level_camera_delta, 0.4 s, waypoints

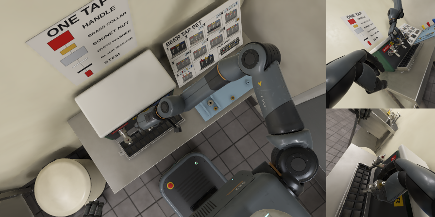R -62 1123 145, 0 100 2, -95 0 -32, 32, tips 17 22 124, 26 70 125, 6 71 125, -13 40 64. L -258 1130 -201, 6 84 53, -6 53 -84, 22, tips 17 -27 123, 25 -66 124, 6 -66 125, -14 -66 121. Base. Camera 2107, 0 98 19, 100 0 0

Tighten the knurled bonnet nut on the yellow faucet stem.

R500499500500403499479t500505500i499492500m500493500r500500502 L500500500500500500501t500501500i500500500m500500500r500500500 B500500500
